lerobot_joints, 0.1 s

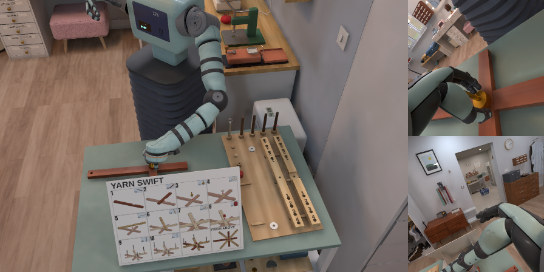R joints 103 56 -50 129 -134 68 -62, 342 72 596, -2 91 -41, 100 4 4, 81, tips 13 -10 103, 18 89 104, 3 90 105. L joints 38 46 -43 67 126 -96 -69, 439 274 35, 0 1 -100, 33 94 1, 38, tips 13 -14 104, 20 -65 105, 6 -65 105. Torso joints 350. Base. Camera 1091 1012 1185, -56 -41 -72, -59 81 -1
{"right_j1.pos": 102.6, "right_j2.pos": 55.5, "right_j3.pos": -50.3, "right_j4.pos": 128.9, "right_j5.pos": -134.3, "right_j6.pos": 68.1, "right_j7.pos": -62.0, "right_grip.pos": 100, "right_thumb_x.pos": 12.6, "right_thumb_y.pos": -10.3, "right_thumb_z.pos": 103.3, "right_index_x.pos": 17.8, "right_index_y.pos": 89.0, "right_index_z.pos": 104.3, "right_middle_x.pos": 3.4, "right_middle_y.pos": 89.6, "right_middle_z.pos": 105.3, "left_j1.pos": 38.1, "left_j2.pos": 46.4, "left_j3.pos": -43.0, "left_j4.pos": 66.9, "left_j5.pos": 126.5, "left_j6.pos": -95.9, "left_j7.pos": -69.1, "left_grip.pos": 47, "left_thumb_x.pos": 12.6, "left_thumb_y.pos": -14.1, "left_thumb_z.pos": 104.3, "left_index_x.pos": 20.0, "left_index_y.pos": -64.7, "left_index_z.pos": 105.2, "left_middle_x.pos": 5.7, "left_middle_y.pos": -64.7, "left_middle_z.pos": 105.1, "t1.pos": 349.7, "forward.pos": 0.0, "left.pos": 0.0, "turn_left.pos": 0.0}

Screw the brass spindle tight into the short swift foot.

{"right_j1.pos": 102.6, "right_j2.pos": 55.5, "right_j3.pos": -50.4, "right_j4.pos": 128.8, "right_j5.pos": -134.3, "right_j6.pos": 68.1, "right_j7.pos": -62.0, "right_grip.pos": 100, "right_thumb_x.pos": 12.6, "right_thumb_y.pos": -10.3, "right_thumb_z.pos": 103.3, "right_index_x.pos": 17.8, "right_index_y.pos": 89.0, "right_index_z.pos": 104.3, "right_middle_x.pos": 3.4, "right_middle_y.pos": 89.6, "right_middle_z.pos": 105.3, "left_j1.pos": 29.2, "left_j2.pos": 51.6, "left_j3.pos": -38.8, "left_j4.pos": 79.3, "left_j5.pos": 115.5, "left_j6.pos": -73.9, "left_j7.pos": -52.2, "left_grip.pos": 47, "left_thumb_x.pos": 12.5, "left_thumb_y.pos": -14.3, "left_thumb_z.pos": 104.4, "left_index_x.pos": 20.0, "left_index_y.pos": -64.8, "left_index_z.pos": 105.1, "left_middle_x.pos": 5.6, "left_middle_y.pos": -65.3, "left_middle_z.pos": 104.9, "t1.pos": 349.7, "forward.pos": 0.0, "left.pos": 0.0, "turn_left.pos": 0.0}
